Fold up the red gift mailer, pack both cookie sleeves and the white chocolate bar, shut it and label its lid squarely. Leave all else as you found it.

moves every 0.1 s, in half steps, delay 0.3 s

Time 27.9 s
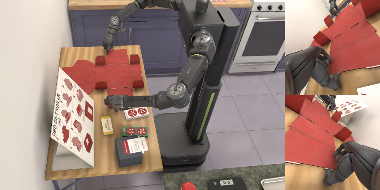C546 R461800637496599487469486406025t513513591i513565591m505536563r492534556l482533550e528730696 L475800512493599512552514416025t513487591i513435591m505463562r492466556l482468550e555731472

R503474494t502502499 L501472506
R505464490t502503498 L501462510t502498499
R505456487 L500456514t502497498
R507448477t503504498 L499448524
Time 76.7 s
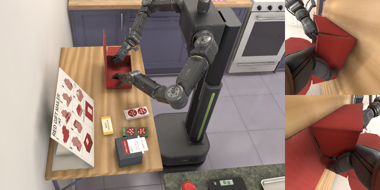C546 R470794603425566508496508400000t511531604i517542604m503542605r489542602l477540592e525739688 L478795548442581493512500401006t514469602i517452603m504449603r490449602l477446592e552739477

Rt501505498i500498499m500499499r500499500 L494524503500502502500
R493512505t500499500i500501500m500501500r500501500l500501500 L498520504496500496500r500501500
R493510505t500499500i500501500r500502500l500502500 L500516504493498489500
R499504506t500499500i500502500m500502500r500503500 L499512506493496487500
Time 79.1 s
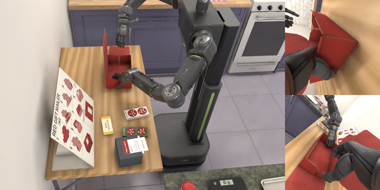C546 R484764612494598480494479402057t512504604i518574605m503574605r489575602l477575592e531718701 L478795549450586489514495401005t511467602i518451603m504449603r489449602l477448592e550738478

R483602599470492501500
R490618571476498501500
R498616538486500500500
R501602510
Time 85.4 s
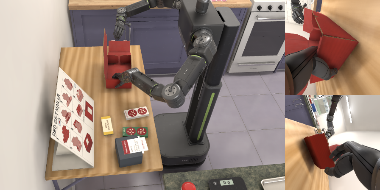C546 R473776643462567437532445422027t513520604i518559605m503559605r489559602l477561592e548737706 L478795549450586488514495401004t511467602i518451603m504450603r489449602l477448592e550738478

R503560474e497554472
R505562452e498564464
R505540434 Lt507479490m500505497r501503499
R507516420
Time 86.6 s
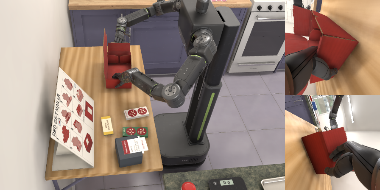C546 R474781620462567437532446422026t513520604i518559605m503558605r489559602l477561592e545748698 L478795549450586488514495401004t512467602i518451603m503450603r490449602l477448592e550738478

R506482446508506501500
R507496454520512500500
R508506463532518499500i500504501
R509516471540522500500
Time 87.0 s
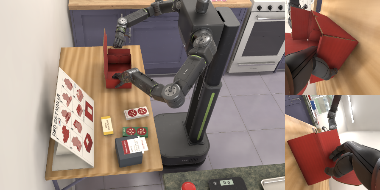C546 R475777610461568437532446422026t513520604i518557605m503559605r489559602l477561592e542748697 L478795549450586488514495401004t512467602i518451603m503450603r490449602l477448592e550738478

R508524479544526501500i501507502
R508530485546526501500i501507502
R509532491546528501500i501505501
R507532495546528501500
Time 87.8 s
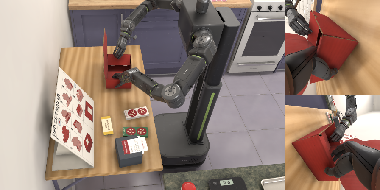C546 R477783604452585479512482402029t513520604i517564606m503559605r489559602l477561592e533736697 L478795549450586488514495401004t512467602i518451603m503450603r490449602l477448592e550738478

R499536506i500495499
R499528506i500495499
Ri500495499m500499500
R502508502
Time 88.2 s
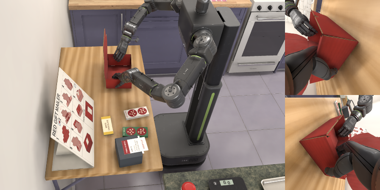C546 R477789605450587497502497400029t513520604i518562606m503560605r489559602l477561592e531738694 L478795549450586488514495401004t512467602i518451603m503450603r490449602l477448592e550738478

hold
hold
Ri500497499
R500500500t500503500i500498500m500497500r500497500l500497500
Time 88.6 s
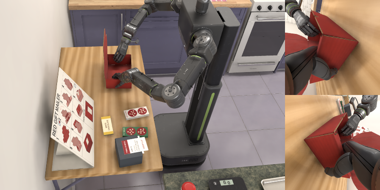C546 R476791605450586498501498400027t513520604i518559605m503559605r489559602l477561592e531739694 L478795549450586488514495401004t512467602i518451603m503450603r490449602l477448592e550738478

R496502498502498498500t500508500i500499500m500492500r500492500l500492500
R490504495502496496500t500505500m500496500r500495500l500494500
R490504495t501506498i499496499m500499499l500497500 Lr500502500
Rt501513495i499492498m501499498r500497499
Rt502521491i499487496m501495497r500496499
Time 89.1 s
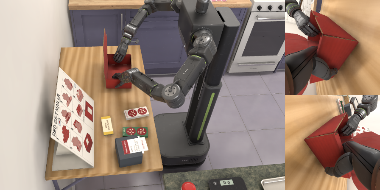C546 R476791605450587498502498400023t513522604i518559605m503557606r489556602l477558592e531740694 L478795549450586488514495401004t512467602i518451603m503450603r490449602l477448592e550738478

R500498500 Lr500503499
Rt502519492i500489497m500494499r501497499l500498500
Rr501496499l500497500
R500500496t503518492m500495499l500496500
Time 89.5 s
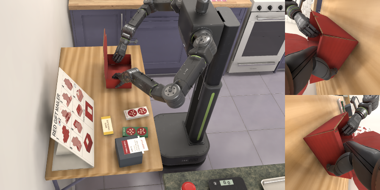C546 R475792605451587498503499400011t513530602i517553604m504554604r489552602l477555592e530739692 L478795549450586488514495401004t512467602i518451603m503450603r490449602l477448592e550738478

R500502496t503520492i500490497m500495499l500497500
R502506496r500497499l500497500
R502506496
R502508496t503520491m500495498
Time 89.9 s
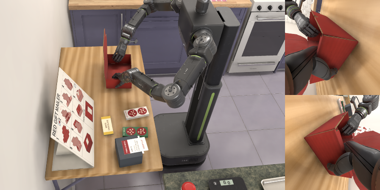C546 R475792605451587498503500400006t513532602i518550604m504551604r490551601l477552592e529739692 L478795549450586488514495401004t512467602i518451603m503450603r490449602l477448592e550738478

R502512496
R502514496l501498500
R500516496i499492497
R500516496
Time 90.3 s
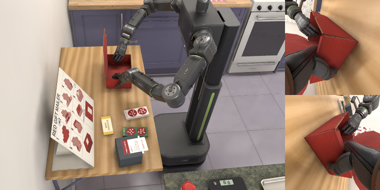C546 R475793605451587498503499400004t513532602i518549604m504550604r490550601l476550592e530739692 L478795549450586488514495401004t512467602i518451603m503450603r490449602l477448592e550738478

R500518496
R500518496
R500518496
hold
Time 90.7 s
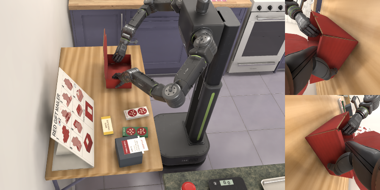C546 R475793605451587498503499400004t512532602i518548604m503549604r490550601l477550592e530740692 L478795549450586488514495401004t512467602i518451603m503450603r490449602l477448592e550738478

Rt506521490
R500514496t505521490i499491496r500499500
hold
hold
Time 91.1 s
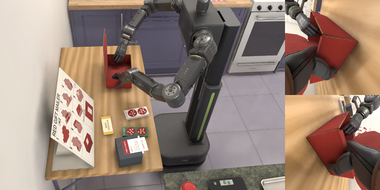C546 R475794605451587498503499400004t511532602i518548604m504549603r490550601l477549592e530740692 L478795549450586488514495401004t512467602i518451603m503450603r490449602l477448592e550738478

R500516496500500500500
R498520496500500502500
R496524496499500506500
R496528496499500508500 L502508500
R494530497500500514500
R492530497500500516500
R490530499500498520500r500498500
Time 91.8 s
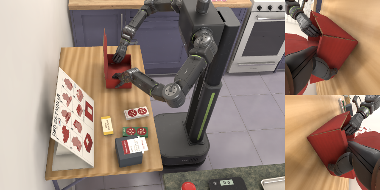C546 R475794605450586498503499400004t510531602i517547603m504549603r490550601l477549592e530741692 L478795549450586488514495401004t512467602i518451603m503450603r490449602l477448592e550738478

R488530499498498522500
hold
Rr500498499
R490530501499498512500
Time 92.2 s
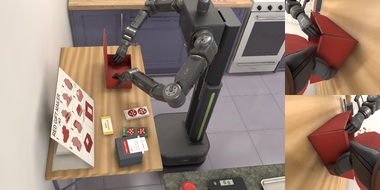C546 R475795605445584499502500400004t511530603i517547603m504548603r490549601l477549592e531742692 L478795549449585488514495401004t512467602i518451603m503450603r490449602l477448592e550738478

hold
hold
hold
Lt507478489i499508497m501505498r500503499
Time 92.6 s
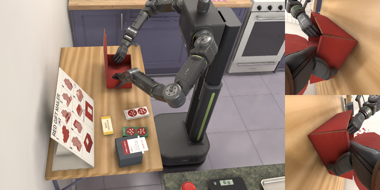C546 R474795605442582499502500400004t512530603i517546603m504548603r490548601l477549592e532743692 L478795548449585488514495401004t512467602i518451603m503450603r490449602l477448592e550738478

R492528501t503520492i500494498m500498499 Lt506481491i499507498m501504499
R492522501t501509497i500497499m500499500r500499500 L498502502t502492497i500503499m500502499r500501500
R490516501t500499500i500501500m500501500r500501500l500501500 L498494502t500501500i501500500m499500500r500499500
R490508501t500499500 L498486502t500501500i501499500m499499500l500499500
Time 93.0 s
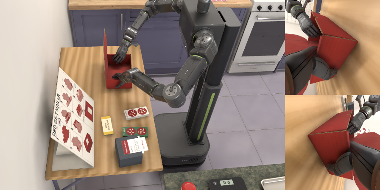C546 R474795605442582499502500400004t512530603i517546603m504548603r490548601l477549592e531743692 L478795548449585488514495401004t512467602i517451603m504450603r490449602l477448592e550738478

R492498503t500499500i500502500m500502500r500503500l500503500 L498478502t500501500i500498500m500498500r500498500l500497500
R494470503t500499499i500503500m500503500r500503500l500503500 L504460500500500498500t500502500i500498500m500498500r500497500l500496500
R496436504t500496500i500505501m500505501r500506500l500506500 L514440501502498496500t500505500i500496500m500495500r500495500l500494500
R500394502t500489501i500513502m500512502r500509500l499513500 L526412501503498494500t501514501i500488501m500489501r500491500l500488500
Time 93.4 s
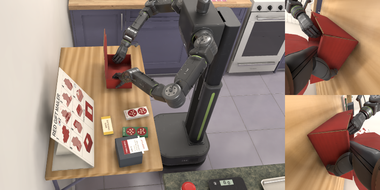C546 R474795604442581499503500400008t513527603i517547603m504548603r490549601l478549592e532743692 L478795549450586488514495401008t512469603i518449604m503449603r490448602l477448592e550738478

R504366502500498504500t500484501i500519502m500517502r500514501l499516501 L536390498503496490500t501519502i500482502m500483502r500487500l499485500
R497356514506490499500t500482501i500521501m500515501r500517501l500520499 L545386477506496485500t501522501i500479501m500481501r500484500l499482499
R485362529513480493500i500513500m500514500r500515501 L551398451506494479500t500521501i500480500m500481501r500480500l500483497
R475382544519468488500i500507500r500510500 L553428419509492473500t500517500i500485500m500481500r500484500l501486495
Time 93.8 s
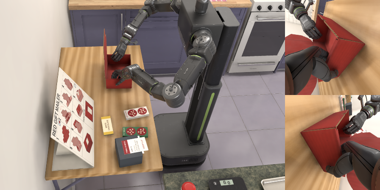C546 R472788605439579498503500400018t513523604i517553604m504554604r490555601l477556592e532741694 L479787549451587489514495401019t512475603i518444604m503443604r490443603l477441592e551735476

R468404553524462486500t500497500 L553460395509492469500t500514499m500488500r500488499
R466424557526456485500 L555484379510490467500t500508499i500495499r500492499l500494497
R466436559528454485500 L558496371510490467500e589458459
R466444557528456485500 L564500372509490469500
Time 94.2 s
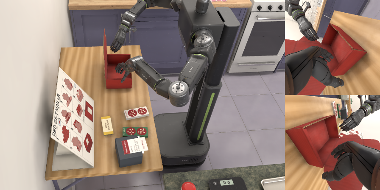C546 R471767608441581498510505401054t512506605i517573605m504573605r490573603l477576591e529729696 L486771543460591490517497402069t512500605i518418606m503419606r490421603l477420590e556726470

R468450555526458485500 L568502374511490469500
R475464542519468488500 L571512379511490469500i500497499
R487478527 L573524383509490469500
L563554400509490473500
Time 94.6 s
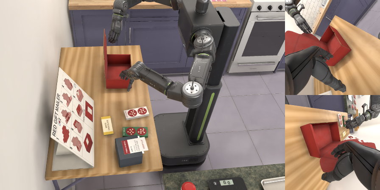C546 R465757617448585497533517407057t512504604i517574605m504574605r490575602l477576591e525721696 L495770525476597493521498402081t512508604i518416606m503413605r489413602l477414587e569720463

L550582423507492477500
L534600449504494482500
L519600474503496486500
L509576489
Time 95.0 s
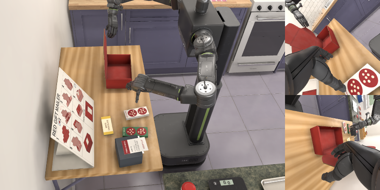C546 R462752622453588497547522414057t512504604i517574605m504574605r490575602l477576591e522718693 L506773507491600498526500403081t512508604i518416606m503413605r489413602l477414587e581716460

hold
hold
hold
hold
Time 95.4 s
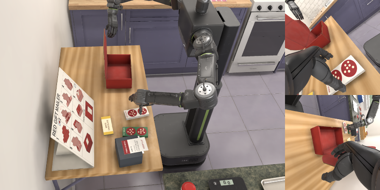C546 R462752622453588497547522414057t512504604i517574605m504574605r490575602l477576591e522718693 L510787501500600500529500404081t512508604i518416606m503413605r489413602l477414587e581719461

L502500500
hold
hold
L502518500t500493501i500501500m500505500r500505500l500503502
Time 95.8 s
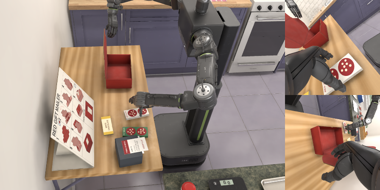C546 R462752622453588497547522414057t512504604i517574605m504574605r490575602l477576591e522718693 L510790501500600500529500404081t512508604i518416606m503413605r489413602l477414587e581719461

L502534500t500492501l500504502
L502542500i500501499m500505500r500505500
L502536500t500496500i500498499m500505500r500506500l500503501
Lt500496499i500497498m500505500
Lt500497500i500497498m500505500r500506500
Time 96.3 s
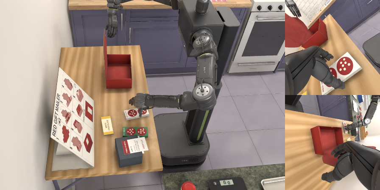C546 R462752622453588497547522414057t512504604i517574605m504574605r490575602l477576591e522718693 L510793501500600500529500404071t512502605i517420607m503417605r490417602l477417588e581720461

Lt500496500i500492498m500505500r500506500l500504502
Lt500494500m500505500r500505500l500510503
Lt500495500m500505500r500505500l500511502
Lt500496500m500505500r500505500l500507501
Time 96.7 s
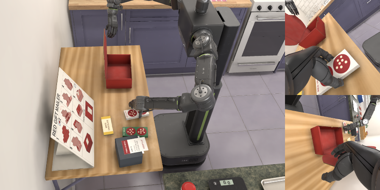C546 R462752622453588497547522414057t512504604i517574605m504574605r490575602l477576591e522718693 L510796501500600500529500404063t513498604i517421607m503423605r490424602l477420589e580722461

Lt500498500i501500500m500501500r500498500l500497500
Lt500493500i500503501m500501500l500493499
Lt500490500i500505502
L502500500i500504501m500502500
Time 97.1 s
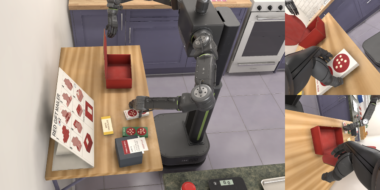C546 R462752622453588497547522414057t512504604i517574605m504574605r490575602l477576591e522718693 L510796501500600500529500404062t513495604i517413605m503427605r489428602l477430592e580722461

Li500503501m500505500r500502500l499499500
Lm500507499
Lt499494499i500501500
Lm501507499
hold
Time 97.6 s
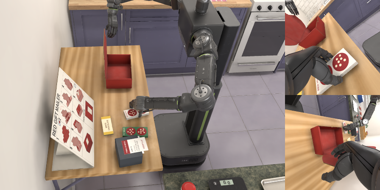C546 R462752622453588497547522414057t512504604i517574605m504574605r490575602l477576591e522718693 L510796501500600500529500404057t513491605i518418606m503425605r489425602l478426592e580722461

L504498500t499492500i500501500l500501500
hold
hold
hold
hold
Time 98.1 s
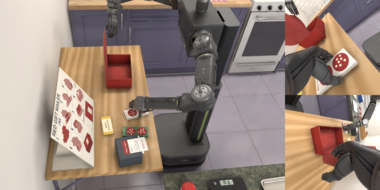C546 R462752622453588497547522414057t512504604i517574605m504574605r490575602l477576591e522718693 L510796501500600500529500404056t513491604i518419606m503426605r489426602l477425592e580722461

L502474500500496500500
L502446500500494500500
L502410502500488500500
L499386510500484500500
L491378529500476500500
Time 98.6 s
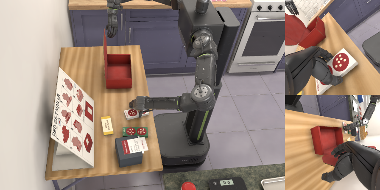C546 R462752622453588497547522414057t512504604i517574605m504574605r490575602l477576591e522718693 L510796501500600500529500404056t513491605i518420607m503426605r489426602l477426592e580722461

L482384554500466500500t498492499m500507500
L471414583500458500500
L462444607500452500500e457504505
L457472624500450500500
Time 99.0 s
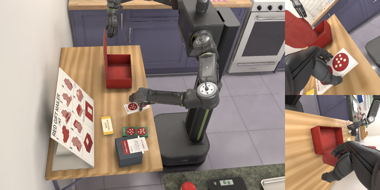C546 R462752622453588497547522414057t512504604i517574605m504574605r490575602l477576591e522718693 L510781502500600500536500407056t513491605i518420607m503426605r489426602l477426592e584716460

L454486632502448502500
L453492638502448502500
L453494638502448502500
L455494638502446502500
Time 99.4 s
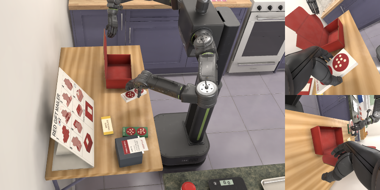C546 R462752622453588497547522414057t512504604i517574605m504574605r490575602l477576591e522718693 L505771515501600499557499418056t512491604i518420607m503426606r489426602l477426592e580716460

L455494638502446502500
L455494640502446502500e365548582
L455494640502446502500e361542600
L455494638502446502500e359518614
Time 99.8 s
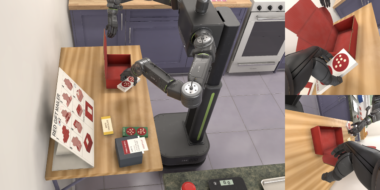C546 R462752622453588497547522414057t512504604i517574605m504574605r490575602l477576591e522718693 L497770536501600499576499436056t512491604i518420607m503426606r489426602l477426592e564722465

R502498500 L455496636500446502500e362492624
L458512630500446502500e371472631
L461532617500448502500e389464631
L469568587500452502500e415466614
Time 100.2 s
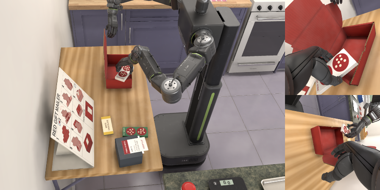C546 R462752622453588497547522414057t512504604i517574605m504574605r490575602l477576591e522719693 L490769556501600500591499459056t512491604i518420607m503426606r489426602l477426592e544729478

L476598556500458502500e439478596
L485614527500464502500e460490574
L491612507500472502500e472494559
L496594498500478500500e479494548
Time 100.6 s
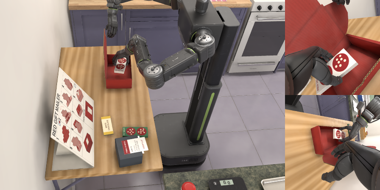C546 R462752623453588497547522414057t512504604i517574605m504574605r490575602l477576591e522718693 L483773575501600500599499485056t512491604i518420607m503426606r489426602l477426592e526724498

L496572496500486500500
L498544496500490500500
L500522498
hold
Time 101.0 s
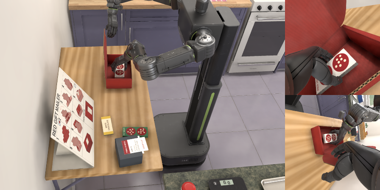C546 R462752622453588497547522414057t512504604i517574605m504574605r490575602l477576591e522718693 L481790579500600500600500502056t512491604i518420607m503426606r489426602l477426592e520723508

hold
hold
hold
hold
